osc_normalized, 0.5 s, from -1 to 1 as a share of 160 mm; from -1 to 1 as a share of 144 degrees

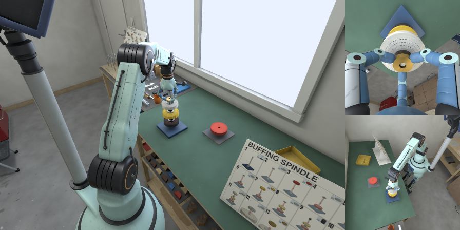R 531 244 215, 0 0 -100, -100 2 0, 31, tips 0 -24 132, 20 12 132, -21 11 132. Base. Camera -147 -400 824, 58 54 -61, 64 -76 -6

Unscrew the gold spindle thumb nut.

[0.001, 0.000, 0.000, -0.001, 0.000, -0.210, 0.44, 0.000, -0.048, 0.012, 0.052, 0.029, 0.017, -0.056, 0.031, 0.016, 0.000, 0.000, 0.000]
